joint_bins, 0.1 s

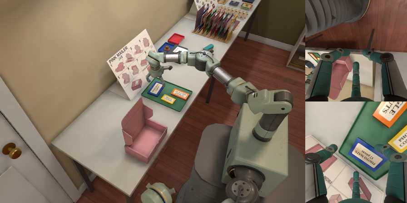R joints 91 44 -96 60 -139 111 76, 597 -468 76, -3 -30 -95, 9 95 -30, 102, tips 0 -59 147, 51 29 147, -51 29 147. L joints 68 77 -48 138 -104 104 129, 318 265 175, 6 -37 -93, -16 91 -38, 35, tips 0 26 147, 23 -13 147, -22 -13 146. Torso joints 262. Base. Camera 228 570 1105, 24 -62 -75, -93 -36 0

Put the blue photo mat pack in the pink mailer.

124 128 130 126 130 124 127 183 128 128 128 128 128 128 128 128 128 128 128 128 128 128 128 128 64 128 128 128 128 128 128 128 128 128 128 128 128 128
